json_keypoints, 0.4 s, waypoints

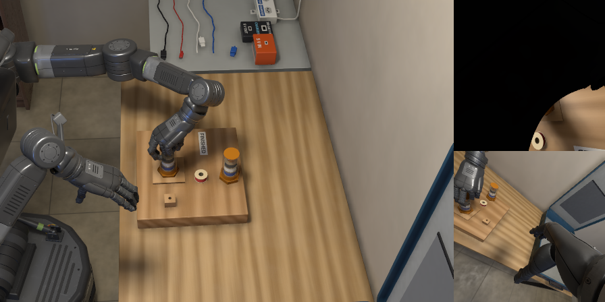R 460 -244 308, 0 0 -100, 99 17 0, 96, tips 15 -12 123, 21 106 124, 4 106 125, -13 107 122, -28 104 102. L 548 53 138, 0 0 -100, 85 52 0, 41, tips 18 -18 124, 24 -74 125, 6 -73 125, -10 -43 56, -22 -42 51. Camera 747 -1055 1467, -2 65 -76, 99 10 5
{"right": {"points": [460.0, -244.2, 427.6, 403.2, -253.7, 307.4, 517.5, -233.7, 307.8], "thumb": [15.0, -12.0, 123.1], "index": [21.1, 105.6, 124.2], "middle": [3.9, 106.3, 125.3], "ring": [-12.5, 106.7, 121.6], "little": [-28.1, 104.4, 102.2]}, "left": {"points": [547.4, 53.2, 257.8, 573.6, 69.3, 137.8, 521.6, 37.4, 137.7], "thumb": [18.0, -17.6, 124.4], "index": [23.9, -74.3, 125.5], "middle": [5.9, -72.8, 124.8], "ring": [-9.9, -43.2, 55.8], "little": [-21.8, -41.7, 51.1]}}

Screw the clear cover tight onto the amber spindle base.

{"right": {"points": [460.2, -243.5, 427.4, 403.3, -253.1, 307.2, 517.6, -233.1, 307.5]}, "left": {"points": [547.2, 54.6, 257.4, 575.0, 72.2, 137.5, 520.0, 36.6, 137.4], "thumb": [16.3, -16.3, 124.4], "index": [23.8, -77.3, 125.7], "middle": [5.6, -76.3, 125.4], "ring": [-10.0, -43.5, 55.7], "little": [-21.4, -41.7, 51.0]}}
